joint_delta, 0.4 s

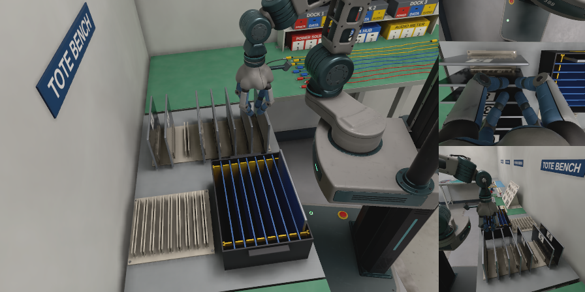R joints 57 -76 -15 134 -1 62 -39, 370 -60 197, -1 1 -100, 52 85 0, 24, tips 0 -21 157, 22 0 157, 0 22 157, -22 0 157. Torso joints 589. Base. Camera 347 710 795, 13 -70 -70, -99 -12 -7

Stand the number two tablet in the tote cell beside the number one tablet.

R554598574446510478340499t500500500i500500500m500500501r500500500 B500500500
